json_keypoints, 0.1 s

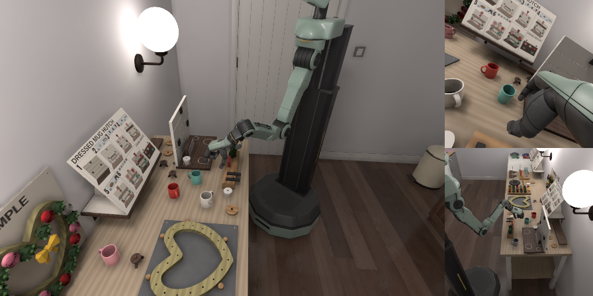R 677 -107 107, 19 -3 -98, 52 -84 12, 36, tips 19 18 149, 20 94 150, 8 52 90, -13 48 80. Base. Camera 1325 604 896, -58 -58 -58, -71 71 -1
{"arm": {"points": [654.3, -103.9, 224.7, 662.0, -83.7, 103.3, 691.3, -131.0, 110.3], "thumb": [19.3, 18.1, 148.7], "index": [19.6, 94.2, 150.1], "middle": [7.7, 52.3, 89.7], "ring": [-13.3, 48.4, 79.7]}, "base": [0.0, 0.0, 0.000]}

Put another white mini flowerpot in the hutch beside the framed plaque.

{"arm": {"points": [668.1, -58.9, 216.7, 675.3, -31.8, 96.7, 704.2, -79.6, 100.7], "thumb": [19.4, 17.8, 148.7], "index": [19.1, 93.7, 150.1], "middle": [7.5, 52.5, 89.0], "ring": [-13.4, 48.4, 79.8]}}
